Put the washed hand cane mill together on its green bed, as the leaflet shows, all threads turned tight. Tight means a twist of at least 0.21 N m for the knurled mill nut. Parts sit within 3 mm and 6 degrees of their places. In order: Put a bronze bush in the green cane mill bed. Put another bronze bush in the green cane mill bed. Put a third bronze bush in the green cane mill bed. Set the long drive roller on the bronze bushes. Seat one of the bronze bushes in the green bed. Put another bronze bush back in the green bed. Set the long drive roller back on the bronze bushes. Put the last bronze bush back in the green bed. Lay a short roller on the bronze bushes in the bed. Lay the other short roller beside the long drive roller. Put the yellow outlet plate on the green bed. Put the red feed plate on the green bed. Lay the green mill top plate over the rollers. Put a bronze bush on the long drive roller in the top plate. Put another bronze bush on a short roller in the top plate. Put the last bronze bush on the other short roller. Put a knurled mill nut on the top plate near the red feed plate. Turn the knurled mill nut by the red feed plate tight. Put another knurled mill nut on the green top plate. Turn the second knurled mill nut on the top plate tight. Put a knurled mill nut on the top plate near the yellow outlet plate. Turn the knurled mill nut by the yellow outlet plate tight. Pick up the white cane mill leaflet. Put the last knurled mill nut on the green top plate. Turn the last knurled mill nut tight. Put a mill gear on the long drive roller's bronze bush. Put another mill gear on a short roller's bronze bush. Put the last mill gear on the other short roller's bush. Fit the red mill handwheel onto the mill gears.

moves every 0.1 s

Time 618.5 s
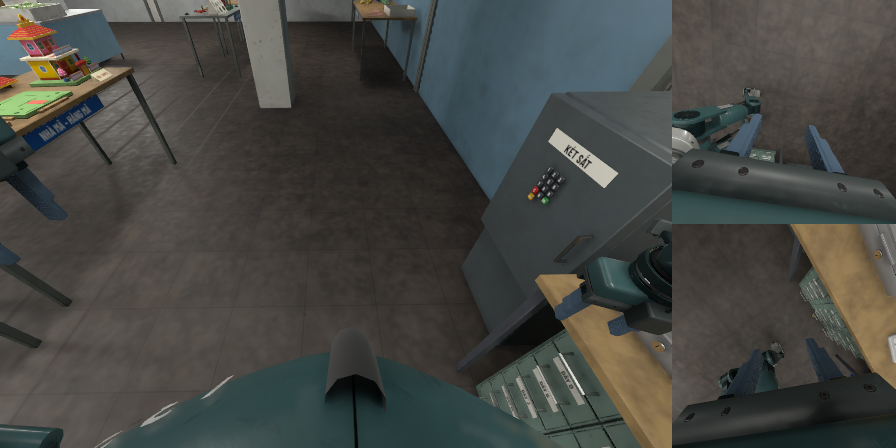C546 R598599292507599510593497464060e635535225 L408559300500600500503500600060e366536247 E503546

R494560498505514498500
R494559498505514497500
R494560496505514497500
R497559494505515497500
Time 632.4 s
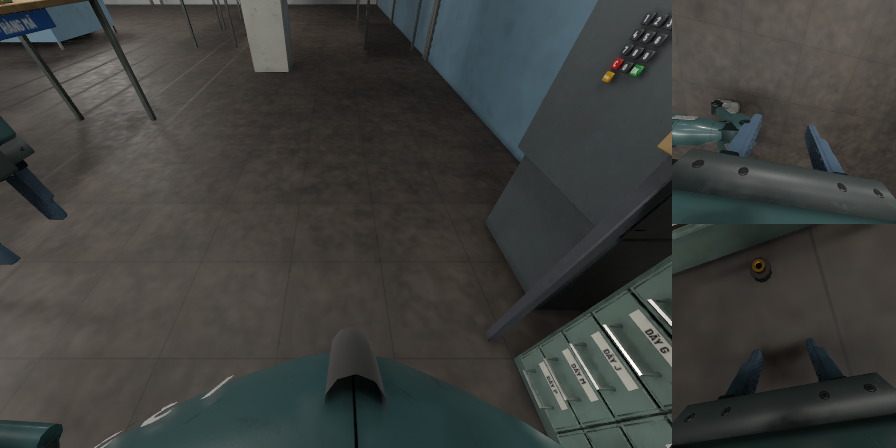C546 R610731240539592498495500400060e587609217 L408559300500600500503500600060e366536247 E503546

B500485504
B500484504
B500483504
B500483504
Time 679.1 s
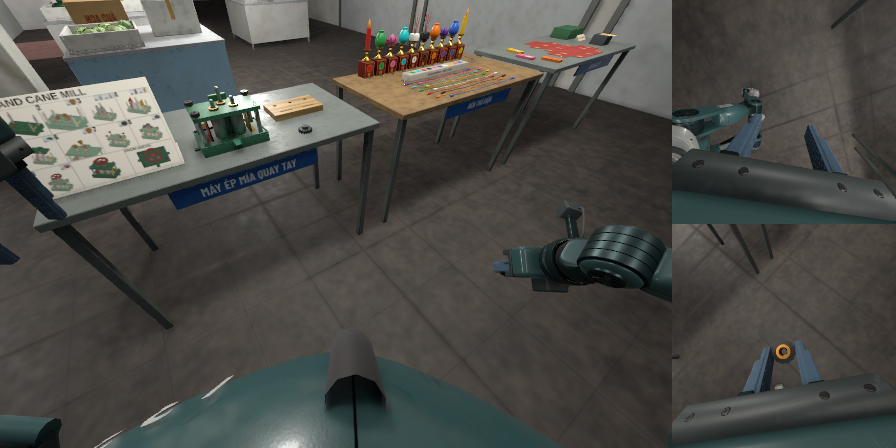C546 R588610325502585552600501495030e633551240 L408558300500600501503499600060e366536247 E503546

B538501522
B544502525
B550502528
B555503532
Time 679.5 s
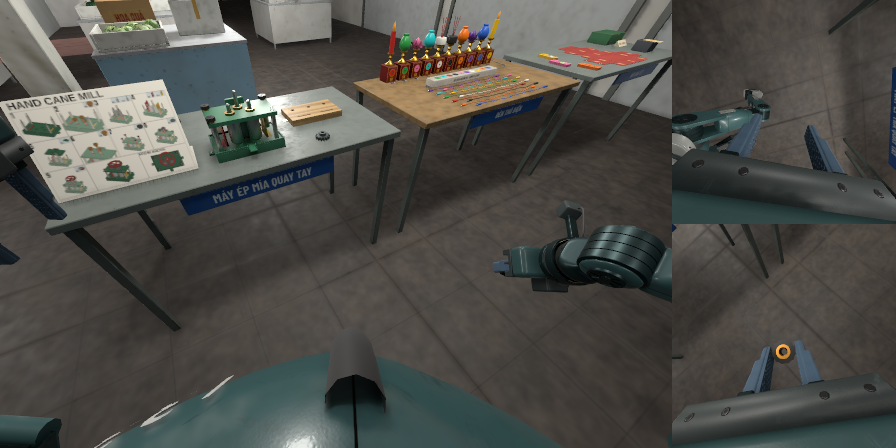C546 R588610325502585552600500495030e634551240 L408558300500600501503499600060e366536247 E503546

B559503535
B563503537
B567503539
B569503540
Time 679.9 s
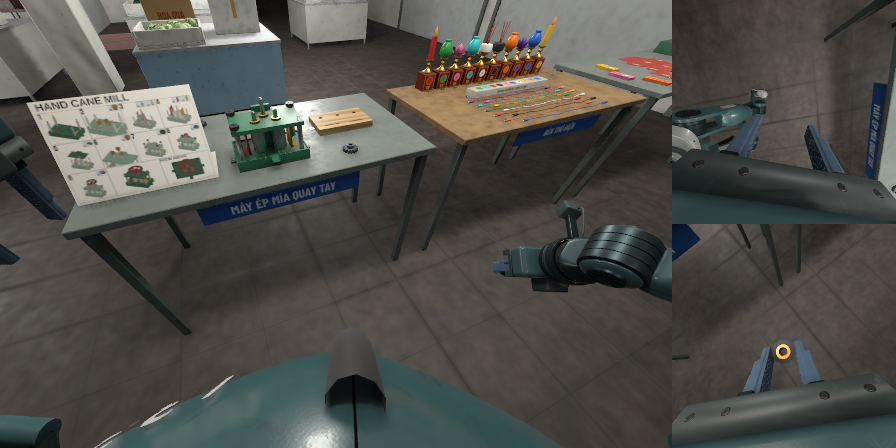C546 R588610325502585552600500495030e633551245 L408558300500600501503499600060e366536249 E503546

B571504541
B571504542
B573504543
B572504542
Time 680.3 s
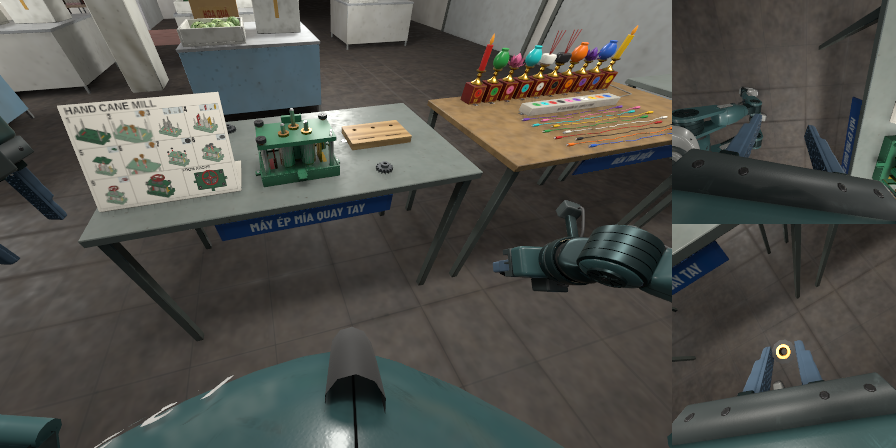C546 R588610325502585552600500495030e633551245 L408559300500600501503499600060e366536248 E503546

B572504542
B570504541
B567503539
B563503536
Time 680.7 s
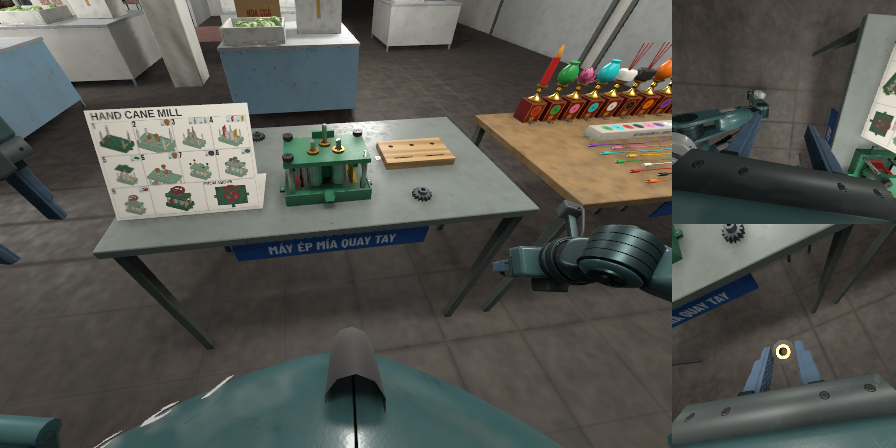C546 R588610325502585552600500495030e633551244 L408559300500600500503500600060e366536248 E503546

B560503535
B555503532
B550502530
B546502527
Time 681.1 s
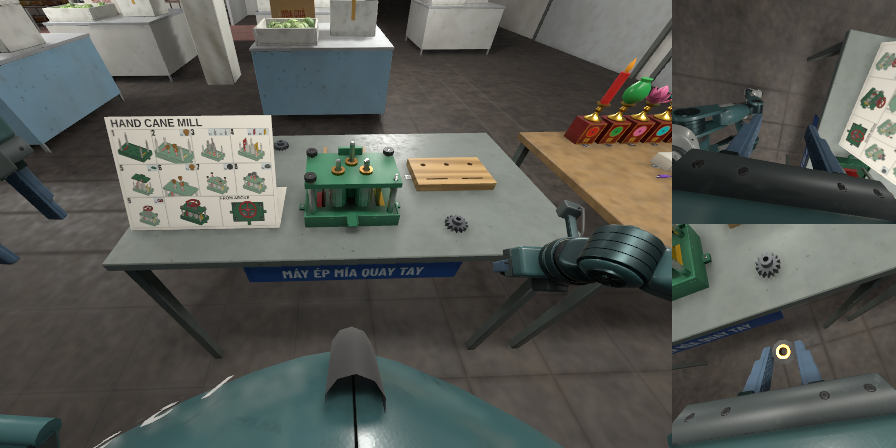C546 R588610325502585552600500495030e633551243 L408559300500600500503500600060e366536248 E503546

B540501523
B533501519
B526501516
B520500512
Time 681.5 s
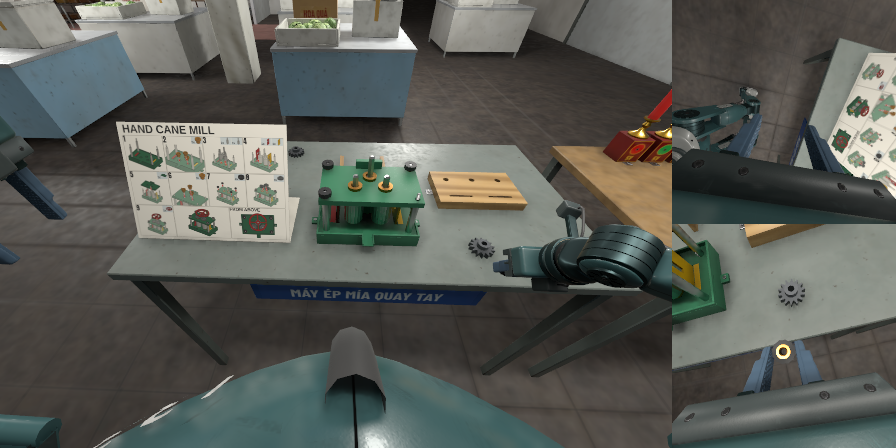C546 R588610325502585552600500495030e633551239 L408559300500600500503500600060e366536247 E503546

B513500508
B506500503
hold
hold
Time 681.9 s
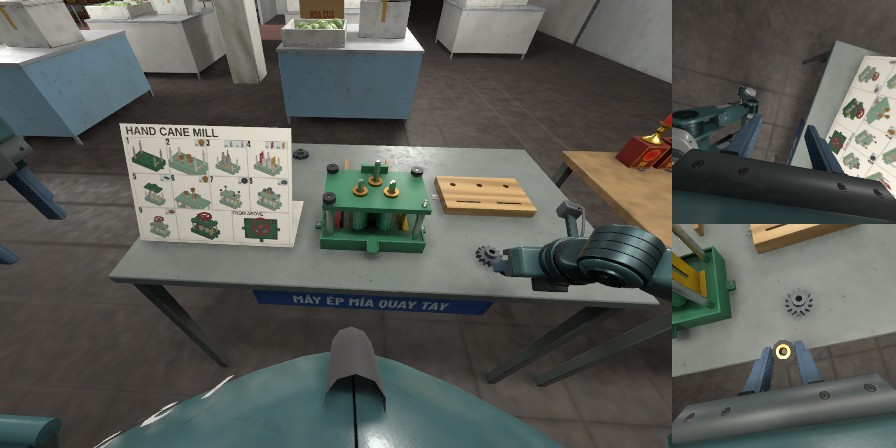C546 R588610325502585552600500495030e634551239 L408559300500600500503500600060e366536247 E503546

hold
hold
R495506504
R490513509
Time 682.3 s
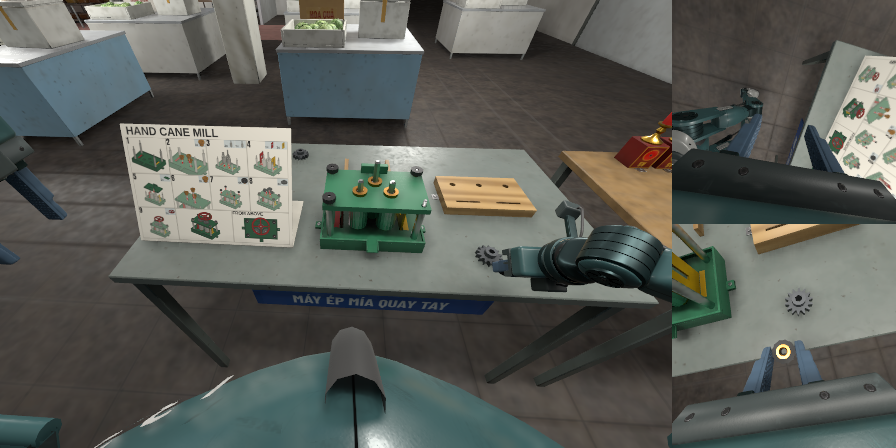C546 R587611326502585552600501495030e633552240 L408559300500600501503499600060e366536247 E503546

R484520514
R481525517
R481527518
R483526516
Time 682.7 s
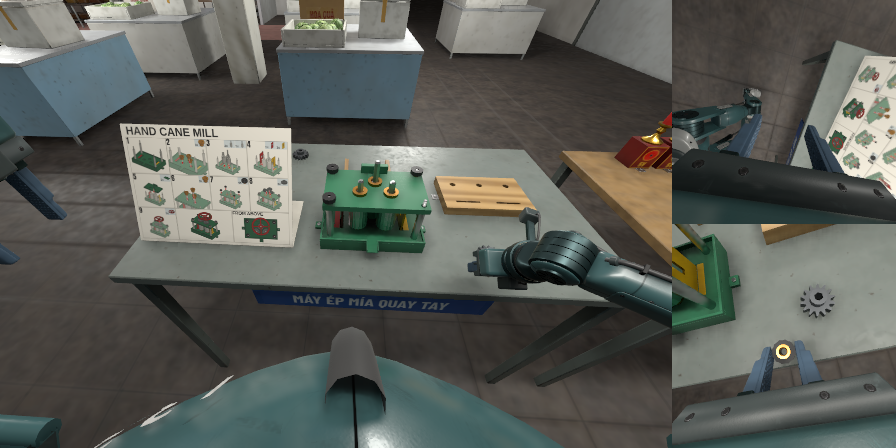C546 R580621333502585552600501495030e628565249 L408559300500600500503500600060e366536247 E503546

R489522510
R494518505
R498516501
R500514500
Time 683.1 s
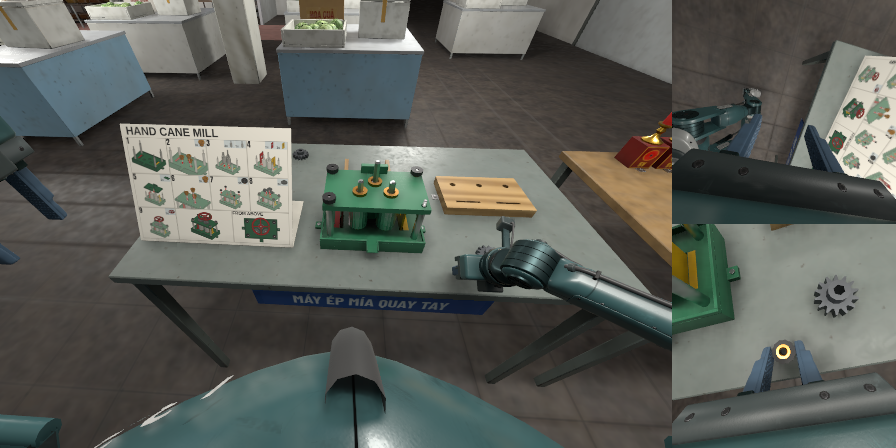C546 R576629336502585552600500495030e625571252 L408559300500600500503500600060e366536247 E503546

R500508500
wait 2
R500500500
hold
R500502500
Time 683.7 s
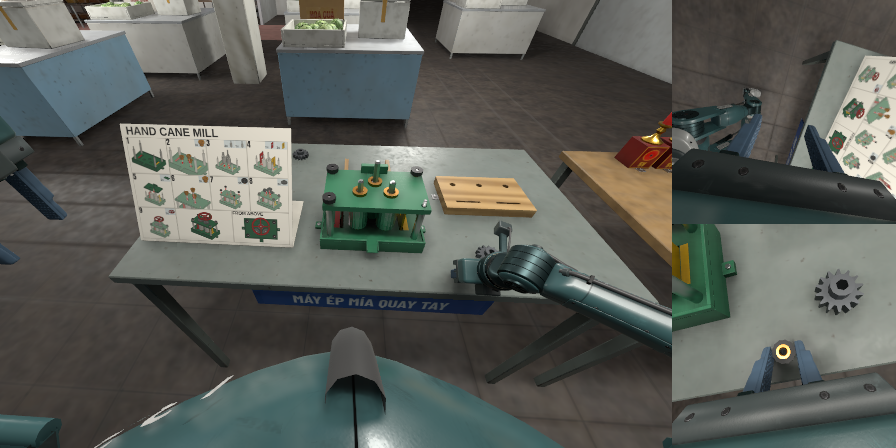C546 R576632336502585552600500495030e624572252 L408559300500600500503500600060e366536247 E503546

R500503500
R500504500
R500504500
R500504500
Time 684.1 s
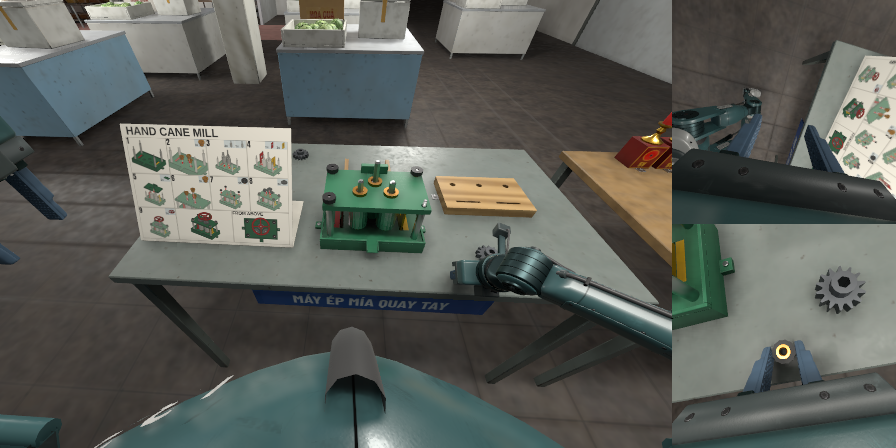C546 R576633336502585552600500495030e624572252 L408559300500600500503500600060e366536247 E503546

R500504500
hold
R500500500
hold
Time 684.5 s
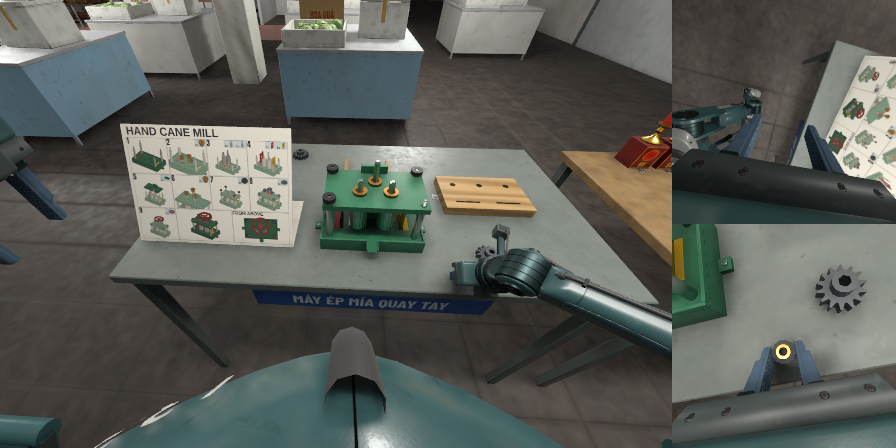C546 R576634336503585552600500495030e624573252 L408559300500600501503500600060e366536247 E503546

hold
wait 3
R500500499500500500517
hold
R500500500
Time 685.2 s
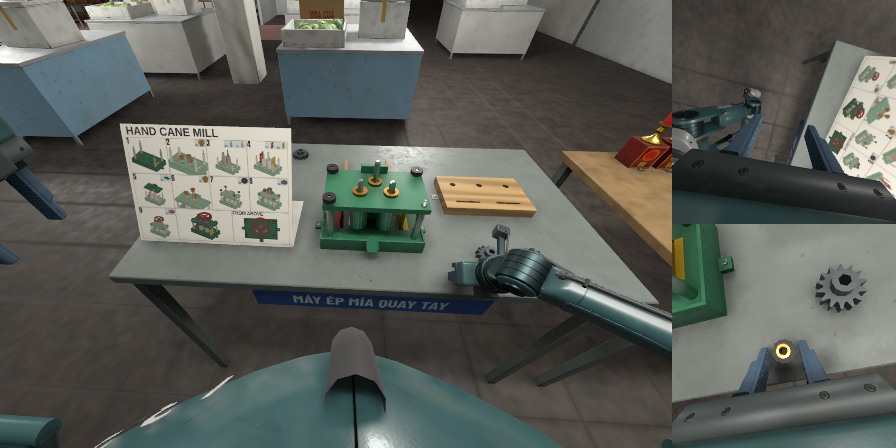C546 R576634335502585552600500495044e624573252 L408559300500600500503500600060e366536247 E503546

hold
R500499501503500499500
R500498502510501499500
R500497502515501499500
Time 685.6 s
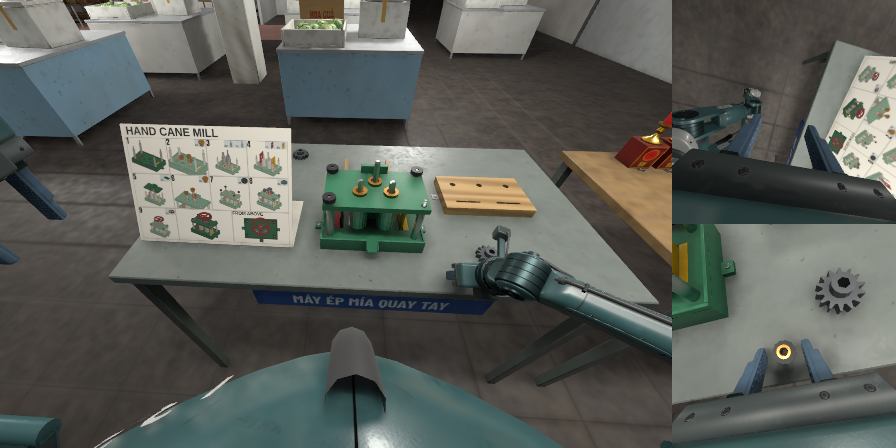C546 R576633336504582557600500494047e624573250 L408559300500600500503500600060e366536247 E503546

R500497501517500499500
R500497501517500499500
R500499501517500499500
R500499501517500499500
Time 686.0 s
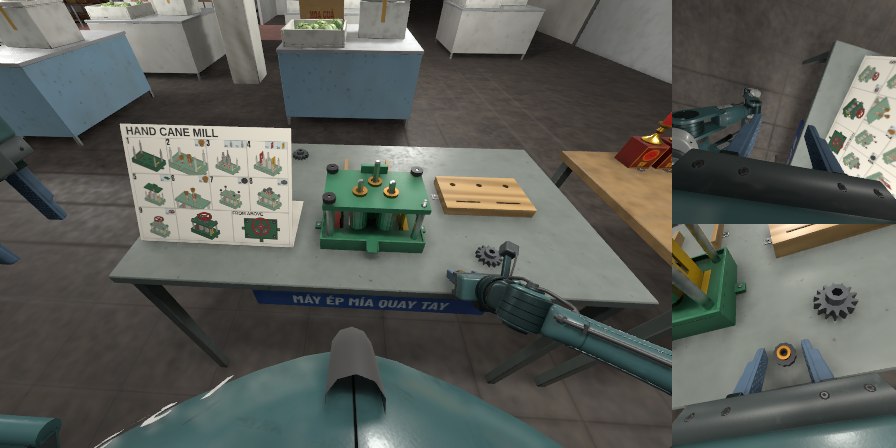C546 R576632336505565576600500494047e624576243 L408559300500600500503500600060e366536247 E503546

R500499501517500499500
R500498502518500499500
R500499502518500499500
R501499502518500499500e491515488
